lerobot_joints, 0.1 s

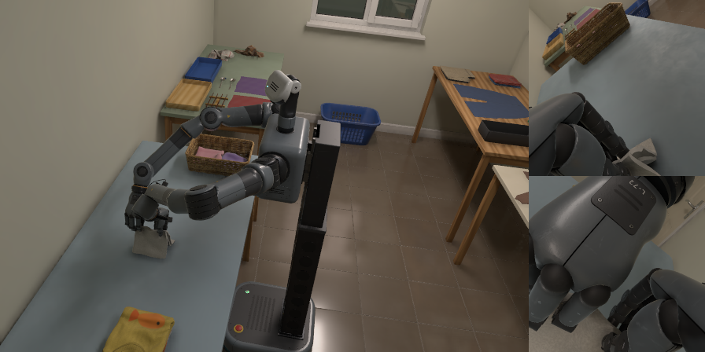R joints 95 5 -127 47 0 34 104, 567 207 916, 1 -1 -100, 5 100 -1, 4, tips 19 37 123, 24 58 125, 6 58 124, -13 52 121. L joints 76 80 -97 113 128 -40 -67, 473 206 913, -1 1 -100, -2 100 1, 4, tips 14 -31 124, 24 -51 125, 6 -53 124, -13 -50 121. Torso joints 712. Base. Camera -18 1423 2098, 7 -82 -57, -98 -15 9
{"right_j1.pos": 95.1, "right_j2.pos": 5.1, "right_j3.pos": -126.8, "right_j4.pos": 47.4, "right_j5.pos": -0.1, "right_j6.pos": 33.7, "right_j7.pos": 103.6, "right_grip.pos": 4, "right_thumb_x.pos": 19.4, "right_thumb_y.pos": 37.4, "right_thumb_z.pos": 122.7, "right_index_x.pos": 24.5, "right_index_y.pos": 58.0, "right_index_z.pos": 124.7, "right_middle_x.pos": 5.6, "right_middle_y.pos": 57.5, "right_middle_z.pos": 124.1, "right_ring_x.pos": -13.0, "right_ring_y.pos": 51.9, "right_ring_z.pos": 121.3, "left_j1.pos": 76.4, "left_j2.pos": 80.3, "left_j3.pos": -97.0, "left_j4.pos": 112.6, "left_j5.pos": 127.7, "left_j6.pos": -40.1, "left_j7.pos": -67.2, "left_grip.pos": 4, "left_thumb_x.pos": 14.1, "left_thumb_y.pos": -31.5, "left_thumb_z.pos": 123.7, "left_index_x.pos": 23.8, "left_index_y.pos": -51.2, "left_index_z.pos": 125.2, "left_middle_x.pos": 5.6, "left_middle_y.pos": -53.2, "left_middle_z.pos": 123.7, "left_ring_x.pos": -12.8, "left_ring_y.pos": -50.0, "left_ring_z.pos": 121.3, "t1.pos": 711.6, "forward.pos": 0.0, "left.pos": 0.0, "turn_left.pos": 0.0}

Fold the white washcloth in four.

{"right_j1.pos": 97.8, "right_j2.pos": 4.4, "right_j3.pos": -126.7, "right_j4.pos": 46.7, "right_j5.pos": 0.2, "right_j6.pos": 35.7, "right_j7.pos": 105.6, "right_grip.pos": 0, "right_thumb_x.pos": 20.4, "right_thumb_y.pos": 64.0, "right_thumb_z.pos": 110.6, "right_index_x.pos": 23.5, "right_index_y.pos": 40.8, "right_index_z.pos": 117.5, "right_middle_x.pos": 5.6, "right_middle_y.pos": 49.7, "right_middle_z.pos": 120.1, "right_ring_x.pos": -13.1, "right_ring_y.pos": 51.8, "right_ring_z.pos": 121.3, "left_j1.pos": 77.5, "left_j2.pos": 83.4, "left_j3.pos": -95.4, "left_j4.pos": 113.9, "left_j5.pos": 128.8, "left_j6.pos": -43.0, "left_j7.pos": -67.0, "left_grip.pos": 0, "left_thumb_x.pos": 20.4, "left_thumb_y.pos": -65.3, "left_thumb_z.pos": 109.6, "left_index_x.pos": 21.9, "left_index_y.pos": -32.3, "left_index_z.pos": 116.2, "left_middle_x.pos": 5.6, "left_middle_y.pos": -45.6, "left_middle_z.pos": 119.8, "left_ring_x.pos": -12.9, "left_ring_y.pos": -44.9, "left_ring_z.pos": 118.9, "t1.pos": 711.6, "forward.pos": -0.1, "left.pos": 0.0, "turn_left.pos": 0.0}
